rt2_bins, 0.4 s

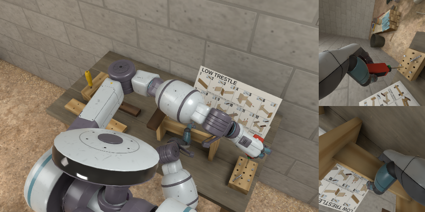R 676 19 98, 98 8 16, 16 2 -99, 25, tips 22 28 150, 31 81 151, 7 66 151. L 605 -289 254, 65 -16 -74, 26 97 1, 35, tips 22 -29 153, 29 -85 154, 5 -84 154. Base. Camera -73 -300 1222, 53 36 -77, 51 -86 -4

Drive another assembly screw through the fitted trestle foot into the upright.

0 128 128 128 128 128 128 234 128 128 128 128 128 128 128 128 128 131 135 126 128 127 128 212 128 128 128 128 128 128 128 128 128 128 128 128
